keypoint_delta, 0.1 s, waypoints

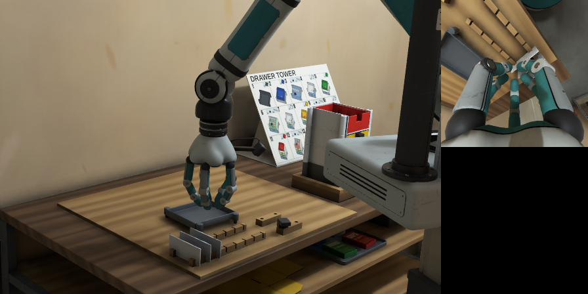R 5 526 1395, 1 100 1, -80 1 -61, 24, tips 0 -20 146, 19 -6 147, 12 16 146, -12 16 147, -19 -6 147. Base. Camera 1447, 1 28 96, 100 -5 0

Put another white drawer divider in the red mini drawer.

R490532485499501505496500493t500500500i500500500m500500500r500500500l500500500 B500501500
